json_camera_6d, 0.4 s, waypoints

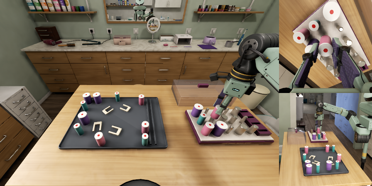R 340 62 460, 0 78 62, 58 -51 64, 30. Base. Camera 473, 0 -78 -63
{"arm": {"position": [0.340, 0.062, 0.460], "rotation": [-0.817, -0.359, 0.451, 0.577, -0.510, 0.638], "gripper": 0.030}, "base": [0.000, 0.000, 0.000]}

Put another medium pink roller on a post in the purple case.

{"arm": {"position": [0.340, 0.098, 0.490], "rotation": [-0.817, -0.362, 0.448, 0.576, -0.515, 0.635], "gripper": 0.040}, "base": [0.000, 0.000, 0.000]}
